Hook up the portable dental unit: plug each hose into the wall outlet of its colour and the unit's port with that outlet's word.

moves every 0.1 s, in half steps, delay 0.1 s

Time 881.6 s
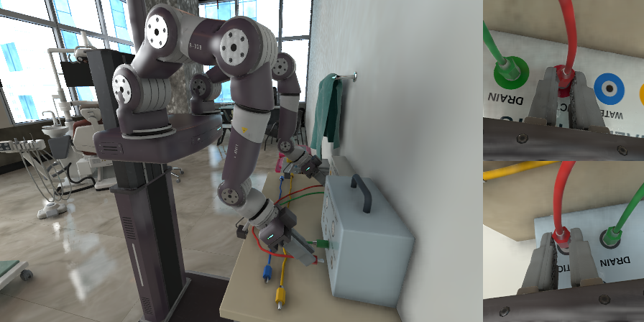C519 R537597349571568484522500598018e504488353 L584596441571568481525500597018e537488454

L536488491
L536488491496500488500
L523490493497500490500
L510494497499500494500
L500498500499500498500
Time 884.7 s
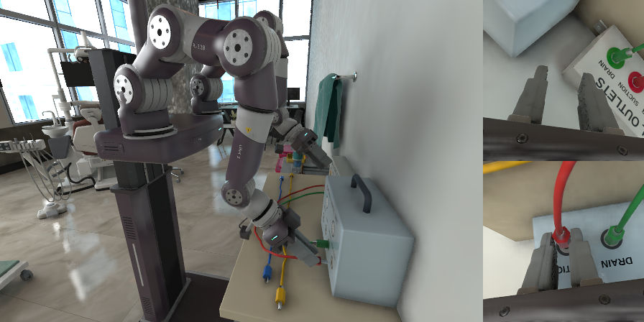C519 R539597349571568484522500598018e504488354 L569566416563565459495557582036e521460446

L485468445472490519500
R501498502 L487470444470490520500
L490472440470488520500
R500498500 L490478440472488521500
R500498500 L490480437473490523500
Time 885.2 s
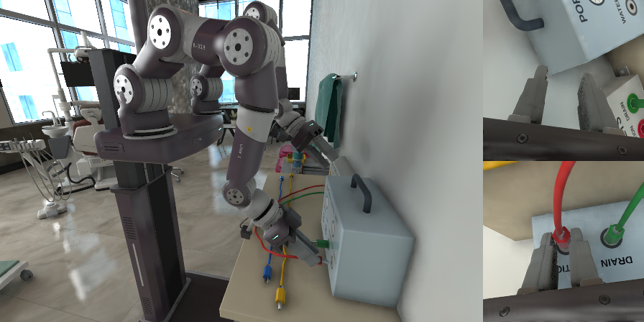C519 R540597349571568484522500598018e504488354 L566558399557564448474574562036e515455442

L494482436474490524500
L494486436474490524500
R499498503 L496490435475490526500
R501498502 L496492435475490526500
L498490434477488525500
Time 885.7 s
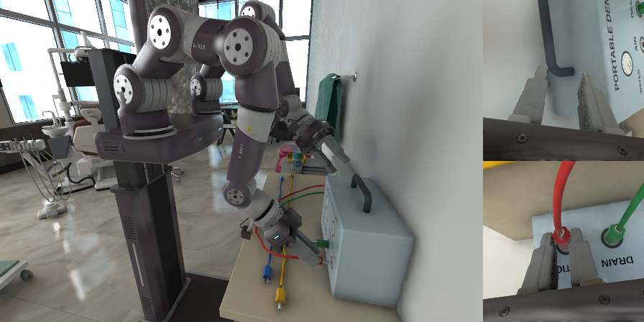C519 R540597349571568484522500598018e504488354 L565555381548563439451577540036e513456437

L498490434478490527500
L497492437479490529500
L497494441481492525500
L501504450485494519500
L507514456491496513500
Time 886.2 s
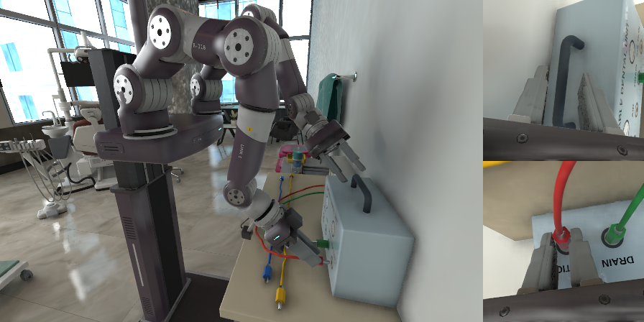C519 R540597349571568484522500598018e504488354 L565553363539561432430568521036e513460431

L510520466495498507500
L511522477496500502494
L507516487
L504506494
L500500500
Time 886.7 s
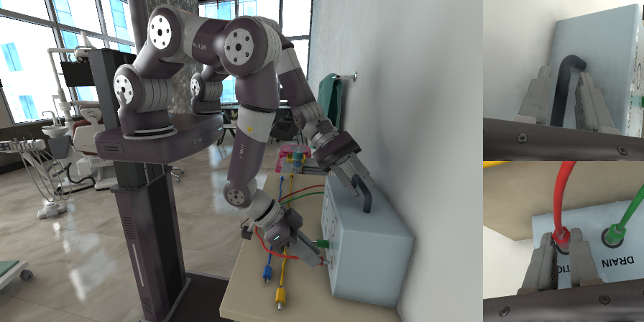C519 R540597349571568484522500598018e504488354 L567559356537561430427566518030e515468427

hold
R499498503499500503500 L497498504500500500470
hold
hold
hold
